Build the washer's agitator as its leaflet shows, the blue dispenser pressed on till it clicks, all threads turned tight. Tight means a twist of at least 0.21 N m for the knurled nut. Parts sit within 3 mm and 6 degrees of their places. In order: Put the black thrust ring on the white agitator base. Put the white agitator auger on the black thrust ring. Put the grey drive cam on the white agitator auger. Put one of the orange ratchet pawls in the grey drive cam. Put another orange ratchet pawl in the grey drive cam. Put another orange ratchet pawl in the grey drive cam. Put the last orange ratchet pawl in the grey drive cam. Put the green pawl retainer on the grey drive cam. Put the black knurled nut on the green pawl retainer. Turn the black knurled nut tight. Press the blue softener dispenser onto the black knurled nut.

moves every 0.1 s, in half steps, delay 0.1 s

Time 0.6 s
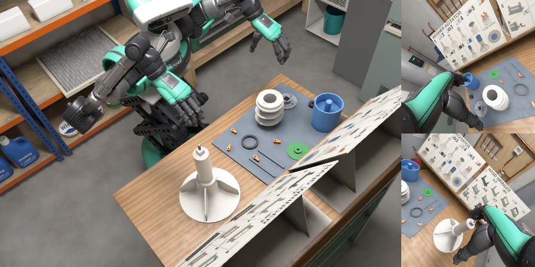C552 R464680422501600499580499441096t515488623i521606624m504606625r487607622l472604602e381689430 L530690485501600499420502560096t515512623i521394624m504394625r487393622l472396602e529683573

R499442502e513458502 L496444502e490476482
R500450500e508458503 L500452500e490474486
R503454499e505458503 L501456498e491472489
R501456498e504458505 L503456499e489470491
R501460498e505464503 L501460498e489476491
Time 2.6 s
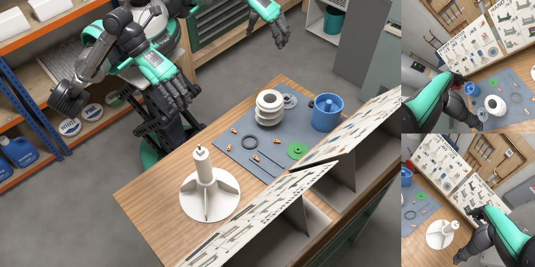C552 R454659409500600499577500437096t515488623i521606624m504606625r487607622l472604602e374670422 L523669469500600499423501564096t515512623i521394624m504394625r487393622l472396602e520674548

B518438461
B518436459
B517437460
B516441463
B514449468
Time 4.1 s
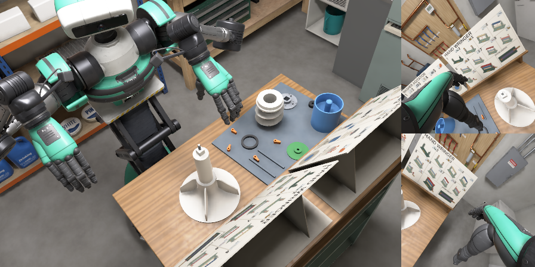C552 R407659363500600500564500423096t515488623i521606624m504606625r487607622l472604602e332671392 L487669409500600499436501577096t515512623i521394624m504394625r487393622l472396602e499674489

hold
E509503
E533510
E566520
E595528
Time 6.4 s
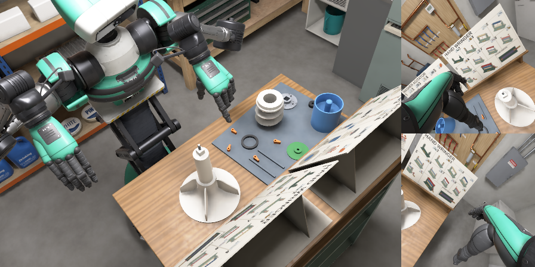C552 R408659364500600500564500423096t515488623i521606624m504606625r487607622l472604602e333671392 L487669410500600499436501577071t515512623i515396624m506456579r490459571l479462568e499674489

R500500500 L501502502t500499501i500502501r500501496l500500495
R509514505500484500500 L510526515494488505500t500493501i500505501r500500496e519516523
R523530513500466500500 L519558533486472508500t500489501l500499498e537542550
R532540518500452500500 L529584549482462512500t500493501i500506500e544568565
R533540519500452500500 L532594554478458515500i500505500e540580573
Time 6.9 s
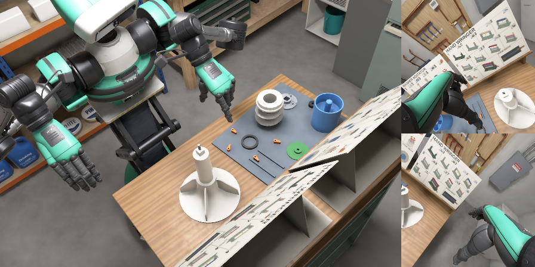C552 R410663365500600500575500434096t515488623i521606624m504606625r487607622l472604602e332673392 L489676413497600493427503569061t515505624i515402625m506456575r490460566l478461560e505681497

R521528514500466500500 L534598555477456516500
L532600554478454515500t500500499
L529598553480456513500i500503500
L529598553478456515500t500489501i500512501m500500498r500500498l501500498
R500500500 L528600554477456510500t500499500i499500500m500500499r500500499l501500500
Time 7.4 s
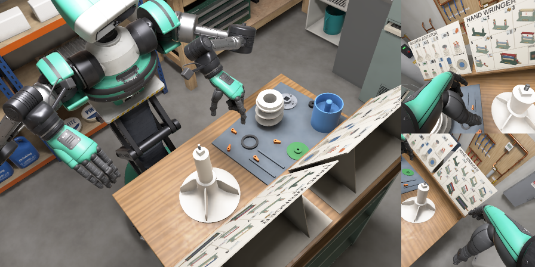C552 R414668367500600500586500450096t515488623i521606624m504606625r487607622l472604602e331675392 L497701426492595471407503537055t515502625i515408626m506456574r490460566l478461560e511700518

L528600554477456506500t500500499i500496500m500500501r500500501e499546592
L528600554476456501500i500493499m500500501r500500501l500500501e494536589
L528600554474456500500e489534586
L525600554475456497500e484530574
L525600554475456497500e481528563
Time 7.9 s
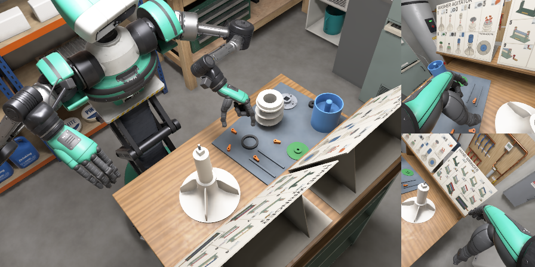C552 R414668367500600500586500449096t515488623i521606624m504606625r487607622l472604602e331675392 L504726438503586449400503499054t515500624i515406625m506456574r490460566l479461560e509710540

L525600554473454496500e481526553
L524602553475454497500
L522594544478462497500
L516584533483470498500
L509556518490482497500
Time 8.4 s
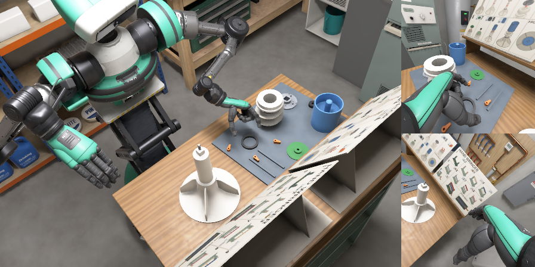C552 R414668367500600500586500449096t515488623i521606624m504606625r487607622l472604602e331675392 L511750450526574437407502464054t515500624i515406625m506456574r490460566l479461560e504717550

L503526508
L501504502
hold
hold
L500500500
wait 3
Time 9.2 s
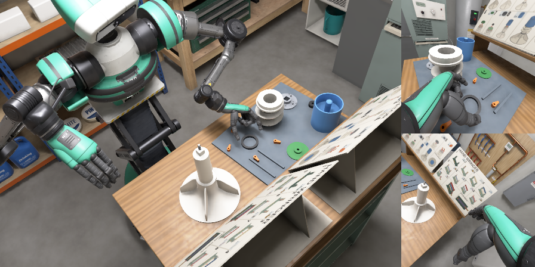C552 R414668367500600500586500449096t515488623i521606624m504606625r487607622l472604602e331675392 L512755452530572437409501459054t515500624i515406625m506456574r490460566l479461560e503718550

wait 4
L499522496
L497546492
L497554492
R500498500500498500500 L498542497498502501500t500495500i500504500e495508497
L500526500t500492500i500506500
Li500506500
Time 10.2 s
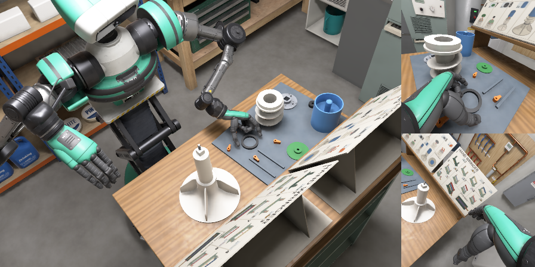C552 R414668367500600500587500450096t515488623i521606624m504606625r487607622l472604602e331675392 L512765450529572437409501459051t515498624i515408625m506456574r490460566l479461560e502721549

R498500501 Lt500493500i500506500
Lt499494500i500506500
Lt499494500i500506500
Lt499498500i500502500
Lt500493500i500507500m500500499r500500499l500500499
Lt500487500i501512500m500500497r500500497l500500497
Lt500484499i501515499l501500497
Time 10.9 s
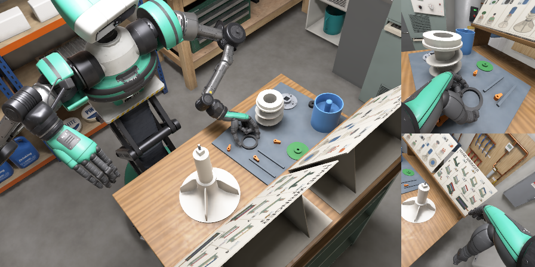C552 R414668367500600500587500450096t515488623i521606624m504606625r487607622l472604602e331675392 L512765450529572436409500459039t516490624i515416625m506456573r490460565l479461559e502721549

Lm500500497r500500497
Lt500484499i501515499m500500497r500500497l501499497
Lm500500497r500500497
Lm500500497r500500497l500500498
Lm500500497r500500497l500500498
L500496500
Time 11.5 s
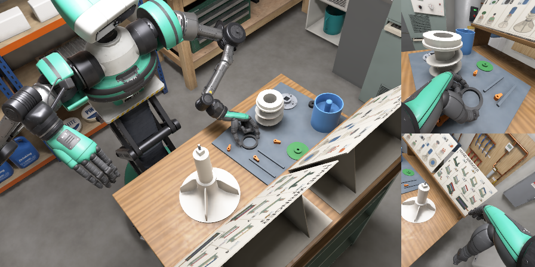C552 R414668367500600500587500450096t515488623i521606624m504606625r487607622l472604602e331675392 L512765450529572436409500459039t516490625i515416625m506456567r490460560l479460554e502721549

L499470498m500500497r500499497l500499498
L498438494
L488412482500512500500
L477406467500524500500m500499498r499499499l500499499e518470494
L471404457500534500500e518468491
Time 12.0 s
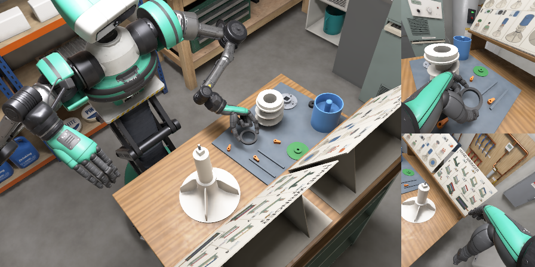C552 R414668367500600500587500450096t515488623i521606624m504606625r487607622l472604602e331675392 L509750447524572435406500466023t515480624i516427625m506456564r490459557l478459552e504717548

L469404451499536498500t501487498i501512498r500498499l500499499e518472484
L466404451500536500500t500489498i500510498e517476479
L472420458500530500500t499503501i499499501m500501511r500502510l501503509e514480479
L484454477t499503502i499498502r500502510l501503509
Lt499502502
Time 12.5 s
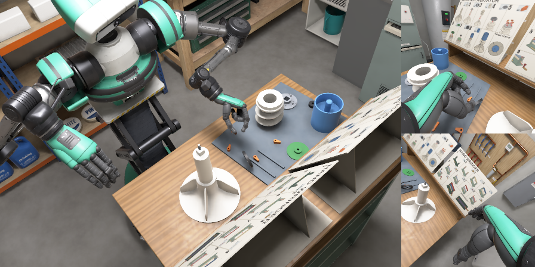C552 R414668367500600500587500450096t515488623i521606624m504606625r487607622l472604602e331675392 L502730437507572431400501491012t515472624i516434625m506457571r490460564l479461558e507712544

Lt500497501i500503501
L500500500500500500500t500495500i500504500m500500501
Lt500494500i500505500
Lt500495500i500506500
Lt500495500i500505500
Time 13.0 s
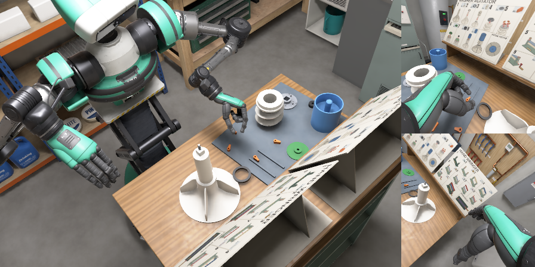C552 R414668367500600500587500450096t515488623i521606624m504606625r487607622l472604602e331675392 L501730437507572431400501491003t515466625i516439626m506456574r490460566l479461560e507712543

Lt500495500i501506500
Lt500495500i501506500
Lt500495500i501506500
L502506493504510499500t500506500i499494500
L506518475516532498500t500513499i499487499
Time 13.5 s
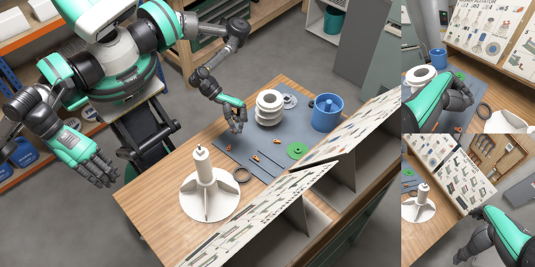C552 R414668367500600500587500450096t515488623i521606624m504606625r487607622l472604602e331675392 L501731436506573431400501493000t515461625i516446626m506456574r490460566l479461560e507712544

L508532458525550496500t500518499i499482499
L507540448529562495500t500519500i499481500
L508544445531566494500t500519500i499481500
L506546444530566489500t500518500i500482500
L504546443529566485500t500517500i500484500
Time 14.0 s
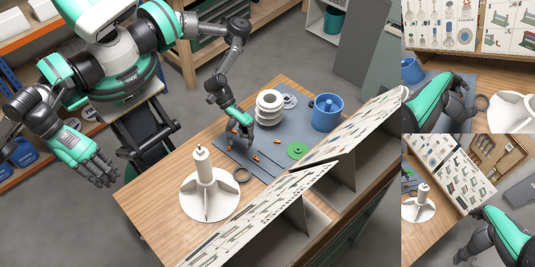C552 R414668367500600500587500450096t515488623i521606624m504606625r487607622l472604602e331675392 L503741425482587455409502542037t515489624i515417626m506456574r490460566l479461560e509710540

L504546443526566482500t500511500e506496444
L503546449523560481500
L500548459519548485500
L499542473513534490500
L500524487506518495500
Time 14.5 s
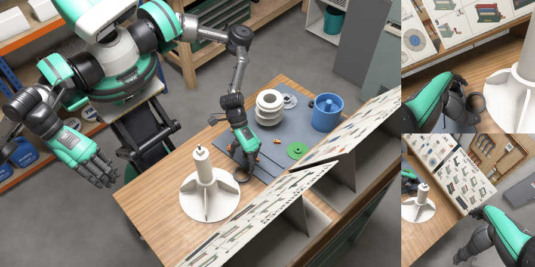C552 R414668367500600500587500450096t515488623i521606624m504606625r487607622l472604602e331675392 L503753415479596482437501578053t515500624i515407626m506456574r490460566l479461560e509711527

L500510497
hold
hold
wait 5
L501500502
hold
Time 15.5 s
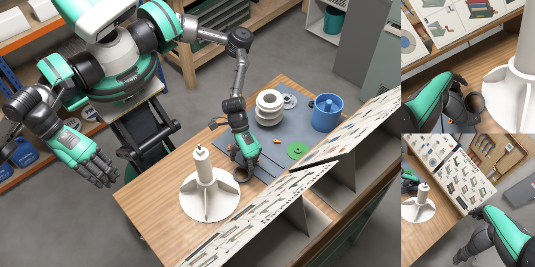C552 R414668367500600500587500450096t515488623i521606624m504606625r487607622l472604602e331675392 L503755414480596483439501579053t515500624i515407626m506456574r490460566l479461560e509711527

hold
hold
L500522500502498499500
L501544502
L501552502
L503540500t500497500i500501500
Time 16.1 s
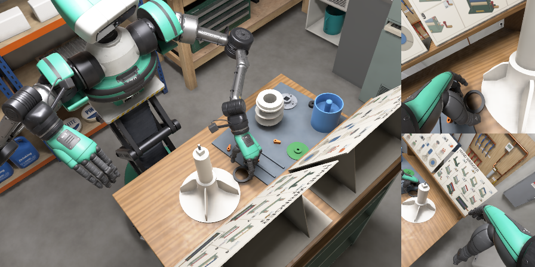C552 R414668367500600500587500450096t515488623i521606624m504606625r487607622l472604602e331675392 L503760414480597484438500579053t515500624i515407626m506456574r490460566l479461560e508714527

L500524500t500494500i500504500
hold
L498502501t500495500i500504500
Lt500495500i500504500
L500500500t500495500
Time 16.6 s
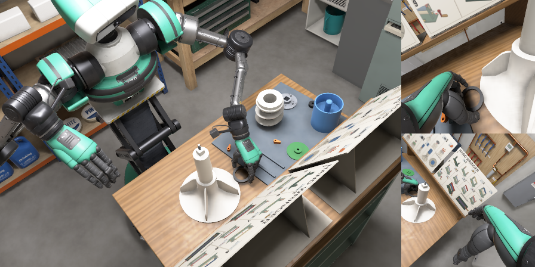C552 R414668367500600500587500450096t515488623i521606624m504606625r487607622l472604602e331675392 L504765414480597484438500579045t515493624i515412626m506456574r490460566l479461560e507715527

Lt500496500i500504500
Lt500501500i500499500
Lt500496500i500504500m500500499r500500499l500500499
Lt500490500i500509500m500500497r500500497l500500498
Lt501486499i501513499l501500497
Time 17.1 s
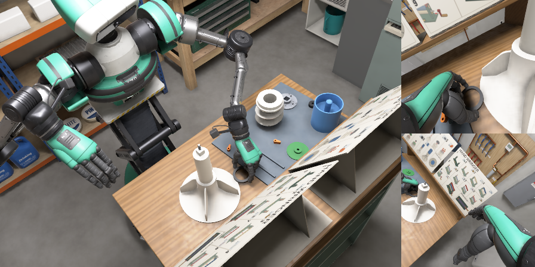C552 R414668367500600500587500450096t515488623i521606624m504606625r487607622l472604602e331675392 L504765414480597484438500579040t515490624i515414626m506456573r490460565l479461559e507715527

Lm500500497r500500497
Lt500487499i501513499m500500497r500500497l501499497
Lt500487499m500500497r500500497
Lm500500497r500500497l500500498
L501496502m500500497r500500497l500500498
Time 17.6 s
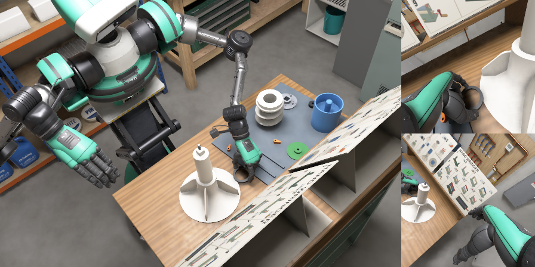C552 R414668367500600500587500450096t515488623i521606624m504606625r487607622l472604602e331675392 L504765414480597484438500579039t515489624i515415625m506456568r490460560l479460555e507715527

L501480507499496498500
L502464516499488498500m500500497r500499498l500499498
L504458537500468500500
L507462561500448500500e506486536
L507472576500436500500m500499498r499499499l500499499e504488540
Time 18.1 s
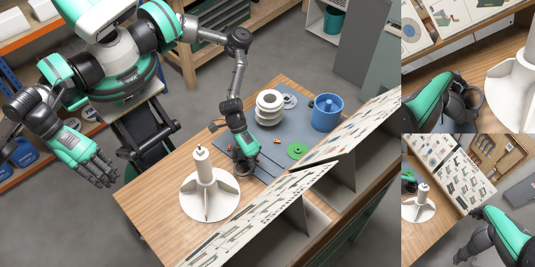C552 R414668367500600500587500450096t515488623i521606624m504606625r487607622l472604602e331675392 L505758421484597480424501565039t515489624i515415625m506456564r490459558l479460552e508713532

L508478581500434500500
L508490581501434502500
L509502579501434502500t501487499r500499499l500499499
L509516579501432502500
L508526578502434499500
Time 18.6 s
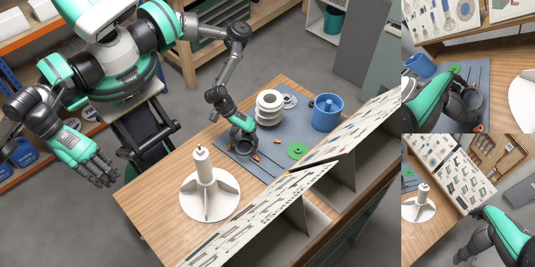C552 R414668367500600500587500450096t515488623i521606624m504606625r487607622l472604602e331675392 L507756440497596473401501514039t515489624i515415625m506455563r490458556l478458551e508713539

L507532566502442499500
L504532550503456500500e494512502
L504524530503474500500
L503512513
L501506504
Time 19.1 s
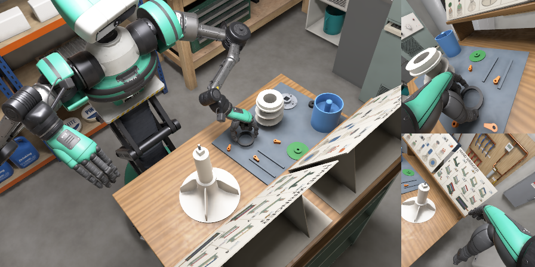C552 R414668367500600500587500450096t515488623i521606624m504606625r487607622l472604602e331675392 L509762451506596474402501482039t515489624i515415625m506455563r490457556l478458551e506716541

hold
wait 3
L500500500498500501500
L500504500
L500508503497498502500
L501510504
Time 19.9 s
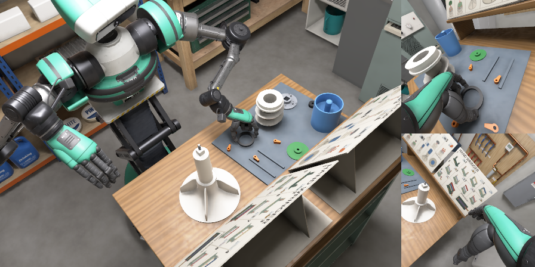C552 R414668367500600500587500450096t515488623i521606624m504606625r487607622l472604602e331675392 L509763451505596473402500482039t515489624i515415625m506455563r490457556l478458551e506716541

L501508504496500501500
L501508502
L501506502
L500504500498500501500
hold
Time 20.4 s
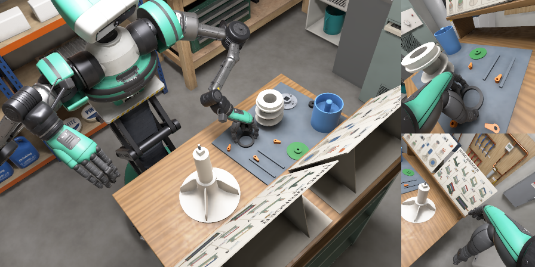C552 R414668367500600500587500450096t515488623i521606624m504606625r487607622l472604602e331675392 L509765452504596471402499482039t515489624i515415625m506455563r490457556l478458551e506716543

hold
L500500500500500500500
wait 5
L500498500t500491499i500508500
Lt500498500i500502500
Lt500501500i500499500
L500498500t500501500i500499500
Lt500502500i500498500
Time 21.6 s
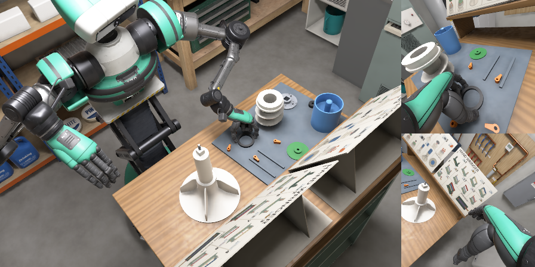C552 R414668367500600500587500450096t515488623i521606624m504606625r487607622l472604602e331675392 L509765452504596471402499482042t515491624i515413625m506455563r490457556l478458551e506716543

Lt500502500i500498500
Lt500507500i500494500m500501503r500501502l500501501
Li500495500m500501506r500503503l501503503
Li500497500r500502506l500501504
Lm500500506r500501504l500501503
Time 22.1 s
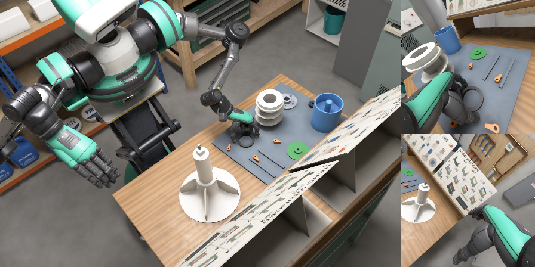C552 R414668367500600500587500450096t515488623i521606624m504606625r487607622l472604602e331675392 L509764452504596471402499482051t515497624i515407625m506456567r490460558l478460553e506716543

L500482500m500500506r500500503l501501505
L500450500502500499500r500500502
L500434503491498495500t500503500i500498500r500500502l501500504
L499450506471496492500m500500501r500500502l500500502
L497474510453494489500t500502500r500500502
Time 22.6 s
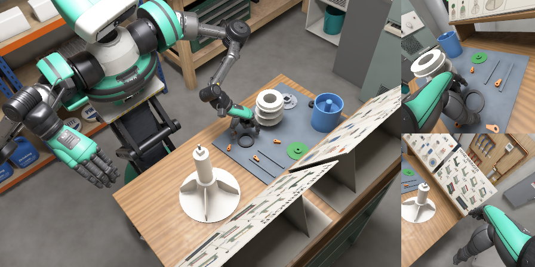C552 R414668367500600500587500450096t515488623i521606624m504606625r487607622l472604602e331675392 L509755452507594467402500481053t515500624i515406625m506456574r490460564l479461559e507713545

L497490512446494487500r500500502
L496500511449494487500
L497514505461496490500
L497516502476496496500
L498514501490498497500
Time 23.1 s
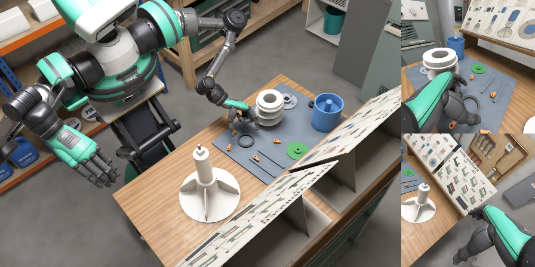C552 R414668367500600500587500450096t515488623i521606624m504606625r487607622l472604602e331675392 L509754453517574434403501476055t515501624i515406625m506456574r490460566l479461560e504711557

hold
hold
L500500500
hold
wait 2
L500522500
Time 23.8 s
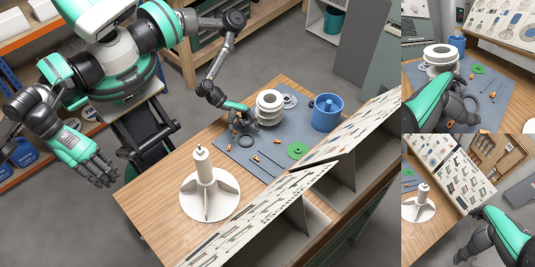C552 R414668367500600500587500450096t515488623i521606624m504606625r487607622l472604602e331675392 L509755453518572433403501476055t515501624i515406625m506456574r490460566l479461560e504711557

L498544501498500501500
L498554501e496512495
L500542503t500497500i500503500
L501524502t500495500i500505500
Li500505500
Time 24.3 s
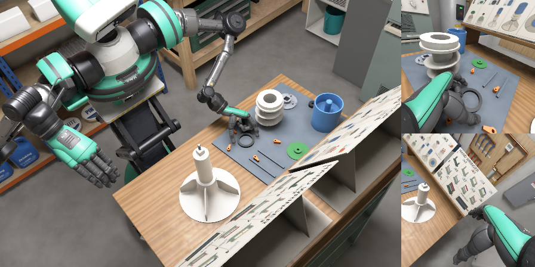C552 R414668367500600500587500450096t515488623i521606624m504606625r487607622l472604602e331675392 L509765453517572432403501476051t515498624i515408625m506456574r490460566l479461560e503714557

L500502500t500495500i500506500
Lt499495500i500506500
Lt499495500i500506500
Lt499495500i500506500
Li500506500
Lt499500500i500501500
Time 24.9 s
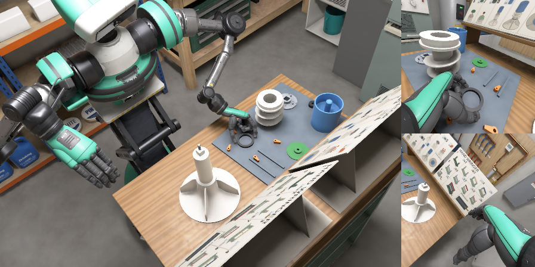C552 R414668367500600500587500450096t515488623i521606624m504606625r487607622l472604602e331675392 L509765453517571432403501476042t516494624i515416625m506456574r490460566l479461560e503714557

Lt499494500i500506500m500500499r500500499l500500499
Lt500488500i501512500m500500497r500500497l501500497
Lt500484499i501515499
Lm500500497r500500497l501499497
Lt500484499i501515498m500500497r500500497l501500497
Lm500500497l500500498
L499496498m500500497r500500497l500500498
L498470497
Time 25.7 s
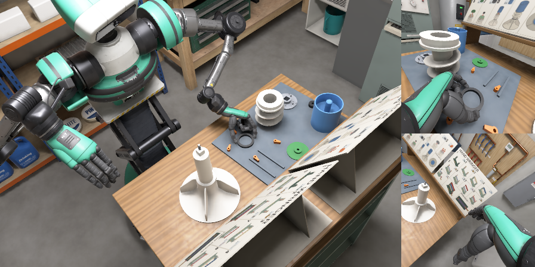C552 R414668367500600500587500450096t515488623i521606624m504606625r487607622l472604602e331675392 L509765453517571432403501476040t516492624i516417625m506456568r490460561l479461555e503714557

L497436492500502500500m500500497r500499497l500499498
L491412479500510500500
L480406465500520500500m500500497l500499498
L473406453500528500500
L471404447500530500500m500499498r499499499l500499499
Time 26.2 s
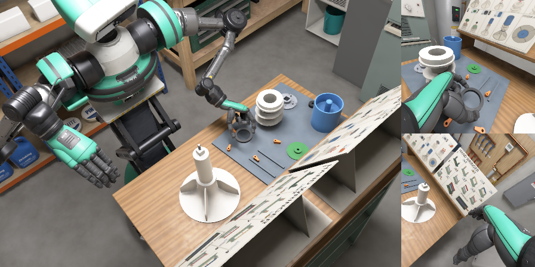C552 R414668367500600500587500450096t515488623i521606624m504606625r487607622l472604602e331675392 L505748448511572431401500484040t516492624i515418625m506456564r490459557l479460552e505709555

L469402445500532500500e516482469
L469402445499532498500e517482464
L469404445499530498500r500498499e518484458
L469404445500530500500
L469402445500530500500
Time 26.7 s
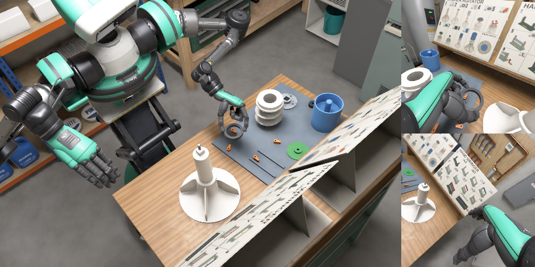C552 R414668367500600500587500450096t515488623i521606624m504606625r487607622l472604602e331675392 L497724434494572431401501510041t516492624i515418625m506455563r490458556l478459551e509706545

L469404445500532500500
L468404444500532500500
L468404444498532501500
L468404444498530501500e507472428
L468406444498530501500
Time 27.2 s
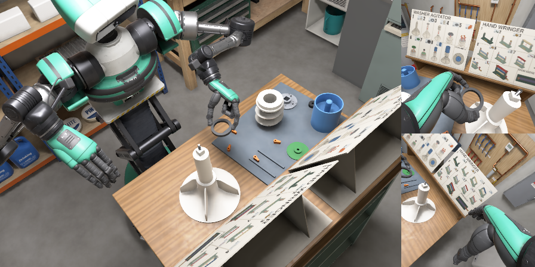C552 R414668367500600500587500450096t515488623i521606624m504606625r487607622l472604602e331675392 L488701421475572435407501537041t516492624i515418625m506455563r490457556l478459551e512702528

L466410438499530498500
L462418433499530498500
L457428427498530501500
L457442427498530501500
L466476445498522501500
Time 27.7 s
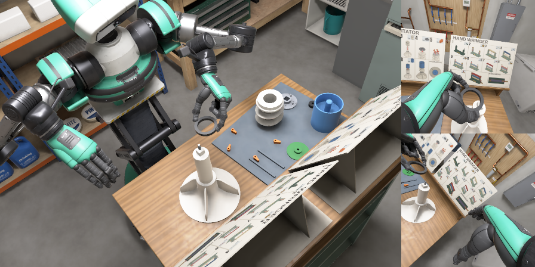C552 R414668367500600500587500450096t515488623i521606624m504606625r487607622l472604602e331675392 L478680404459572444420501559041t516492624i515418625m506455563r490457556l478459551e509694507

L480514468
L493546488498502501500t502485499i500515499
L498556497e502526519
L501562502
L501562502
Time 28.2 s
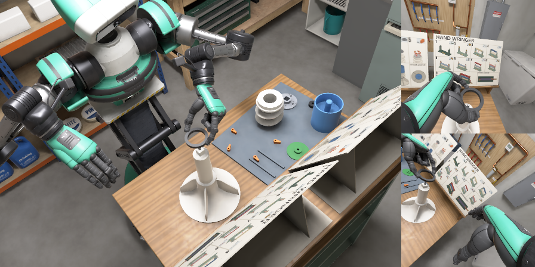C552 R414668367500600500587500450096t515488623i521606624m504606625r487607622l472604602e331675392 L474686398455572447424501565041t517492625i514418625m506455563r490457556l478459551e508699507

L498562501
L500556500
L500536500
L501516502
Lt499485499i502515499
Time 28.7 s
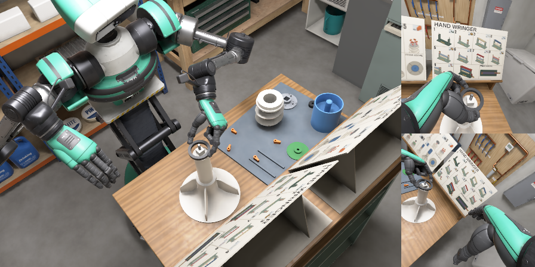C552 R414668367500600500587500450096t515488623i521606624m504606625r487607622l472604602e331675392 L474699398455572447424501565041t517492625i514418625m506455563r490457556l478459551e508704510

hold
hold
L500500500
hold
hold
L498502501
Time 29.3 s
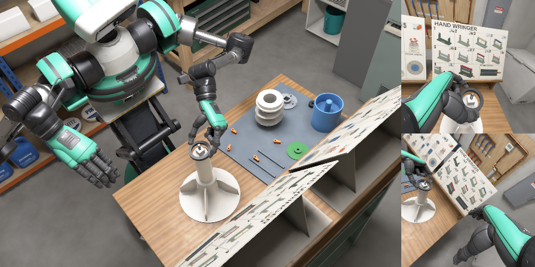C552 R414668367500600500587500450096t515488623i521606624m504606625r487607622l472604602e331675392 L475699398455572447424501565041t515492624i515417625m506455563r490457556l478459551e508704510

L500506503
L500510503
L501510502498500501500
L501510502
L501510502
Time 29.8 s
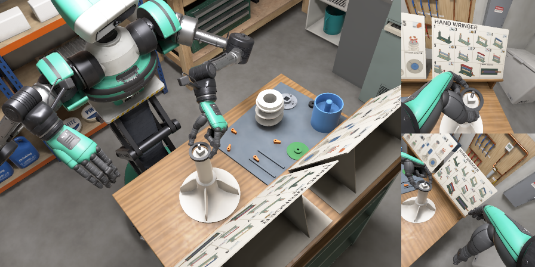C552 R414668367500600500587500450096t515488623i521606624m504606625r487607622l472604602e331675392 L475701399455571446424501565041t515492624i515417625m506455563r490457556l478459551e508706512

L498512501
L498512501
L500508500
L500504500
hold
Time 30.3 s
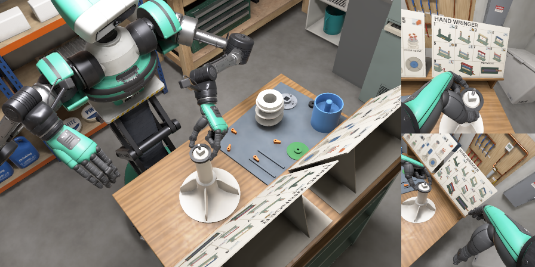C552 R414668367500600500587500450096t515488623i521606624m504606625r487607622l472604602e331675392 L475704399455571446424501565041t515492624i515417625m506455563r490457556l478459551e508707512

hold
hold
L500528500
L500560500e498522520
L498580501e497528525
L500578503
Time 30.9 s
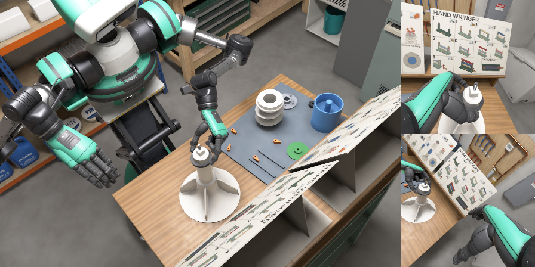C552 R414668367500600500587500450096t515488623i521606624m504606625r487607622l472604602e331675392 L475713399455571446424501565041t515492624i515417625m506455563r490457556l478459551e507710515

L498578501
L500578500
L500576500
L500570503
L498556501
